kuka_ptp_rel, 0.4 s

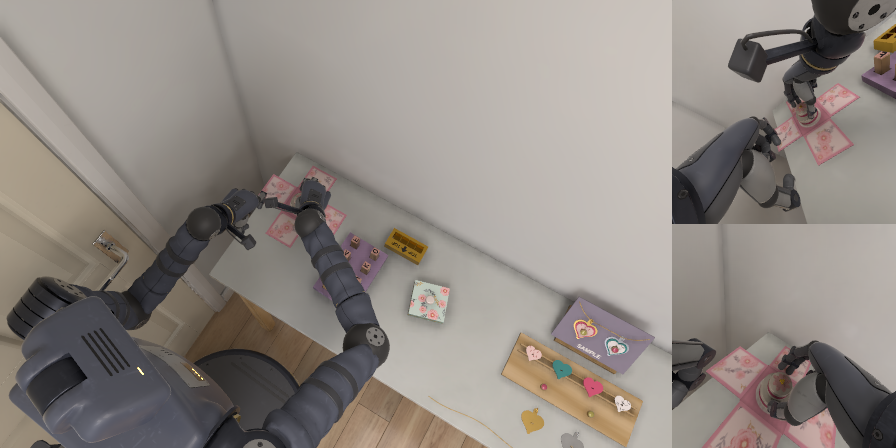R joints 61 10 -82 70 37 -43 64, 621 103 45, 0 33 -94, 96 26 9, 48, tips 15 15 125, 24 78 125, 6 78 125, -10 41 62, -22 40 56. L joints 9 6 -14 123 -4 -91 18, 495 162 91, 6 -1 -100, -100 -5 -6, 30, tips 16 -16 107, 16 -78 108, 6 -44 74, -10 -40 66, -21 -39 60. Torso joints 769. Base. Camera 195 -293 1328, 31 20 -93, 56 -83 0

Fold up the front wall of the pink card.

R: PTP_REL {A1 1.18, A2 1.63, A3 0.65, A4 3.05, A5 1.49, A6 -1.80, A7 -0.67}
R: GRIP(49.6)
R: SET_ring({ring_x 0.1, ring_y -0.2, ring_z 3.8})
R: SET_little({little_x 0.3, little_y 0.2, little_z 1.4})
L: PTP_REL {A1 -0.01, A2 -0.02, A3 -0.06, A4 0.03, A5 -0.07, A6 -0.03, A7 0.02}
L: GRIP(29.9)
